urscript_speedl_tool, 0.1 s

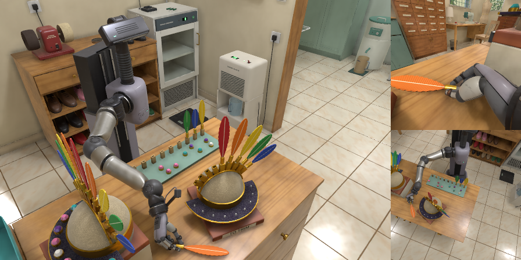R -61 827 506, 67 70 -27, -37 -1 -93, 4, tips 13 25 105, 13 48 106, 5 37 57, -8 34 51. Base. Camera 839, -1 58 81, 100 1 0

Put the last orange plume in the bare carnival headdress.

speedl(in_tool([-0.071, -0.025, -0.072, -0.18, 0.01, 0.17]), a=5)
rq_move(255)
set_thumb([0.000, 0.000, 0.000])
set_index([0.000, 0.000, 0.000])
set_middle([0.000, 0.000, 0.000])
set_ring([0.000, 0.000, 0.000])
set_base([0.000, 0.000, 0.00])
